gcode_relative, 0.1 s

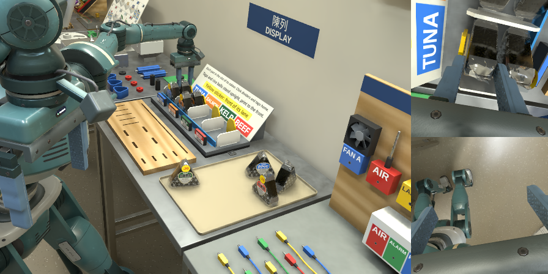R 324 -331 412, 0 0 -100, 0 -100 0, 110. L 146 769 98, 0 0 -100, -71 -70 0, 38. Base. Camera 591 -670 725, -20 84 -50, 96 27 7

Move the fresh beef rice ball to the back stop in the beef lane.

T2 G91 G1 X0.0 Y0.0 Z0.0 A0.0 B0.0 C0.0 S34.7
